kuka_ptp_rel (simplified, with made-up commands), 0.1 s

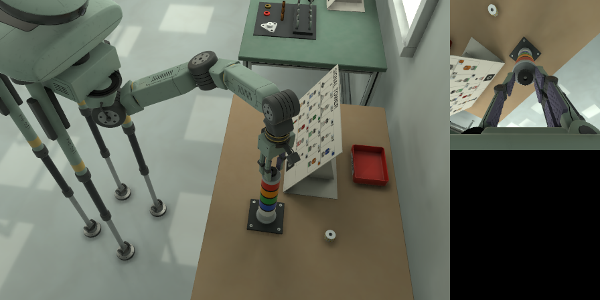R joints -37 111 79 65 75 108 -4, 818 19 285, 0 0 -100, -48 -88 0, 38. Torso joints 616. Base. Camera 1019 -577 1147, -32 53 -78, 87 49 -2

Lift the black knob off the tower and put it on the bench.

PTP_REL {A1 0.07, A2 -0.45, A3 -0.83, A4 -0.22, A5 0.40, A6 0.45, A7 11.45}
